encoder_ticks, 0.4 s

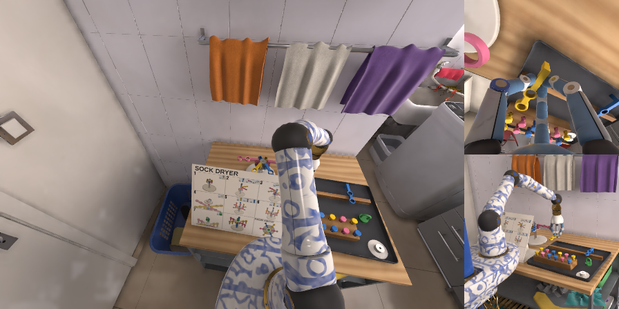R joints -19 56 -47 90 47 56 48, 567 -101 91, 0 1 -100, -3 -100 -1, 6, tips 0 -19 146, 6 4 146, -5 4 146. Torso joints 594. Base. Camera 18 164 797, 66 11 -74, 17 -99 0
1832,2680,1514,3074,2586,2685,2595,6,0,-19,146,6,4,146,-5,4,146,594,0,0,2048

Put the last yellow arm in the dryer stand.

1824,2666,1499,3072,2577,2705,2601,4,0,-4,138,-10,-7,134,11,-7,134,594,0,0,2048
